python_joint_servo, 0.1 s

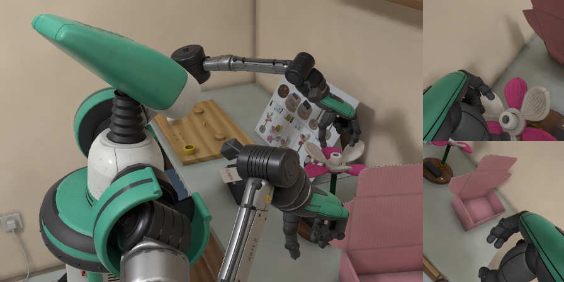R joints 146 110 -85 140 109 -98 19, 279 -319 1135, -1 0 -100, 96 30 -1, 37, tips 15 21 124, 24 73 126, 6 73 126, -10 40 66, -21 39 60. L joints 113 37 -91 95 79 -69 42, 582 67 1064, 0 0 -100, -95 33 0, 37, tips 15 -11 124, 15 -82 125, 6 -44 74, -10 -40 66, -22 -40 60. Torso joints 232. Base. Camera -39 -837 1649, 26 84 -47, 95 -32 -4
right.servo_j([2.547, 1.917, -1.486, 2.451, 1.902, -1.718, 0.338])
right.gripper.move(0.037)
right.move_thumb(0.015, 0.021, 0.124)
right.move_index(0.024, 0.073, 0.126)
right.move_middle(0.006, 0.073, 0.126)
right.move_ring(-0.010, 0.040, 0.066)
right.move_little(-0.021, 0.039, 0.060)
left.servo_j([1.968, 0.652, -1.584, 1.652, 1.370, -1.201, 0.734])
left.gripper.move(0.037)
left.move_thumb(0.015, -0.011, 0.124)
left.move_index(0.015, -0.082, 0.125)
left.move_middle(0.006, -0.044, 0.074)
left.move_ring(-0.010, -0.040, 0.066)
left.move_little(-0.022, -0.040, 0.060)
torso.move(0.232)
base.move(0.000, 0.000, 0.000)

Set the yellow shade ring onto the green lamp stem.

right.move_thumb(0.015, 0.020, 0.125)
right.move_index(0.024, 0.072, 0.126)
left.gripper.move(0.042)
left.move_thumb(0.015, -0.006, 0.125)
left.move_index(0.016, -0.088, 0.127)
left.move_middle(0.005, -0.045, 0.082)
left.move_little(-0.021, -0.040, 0.060)
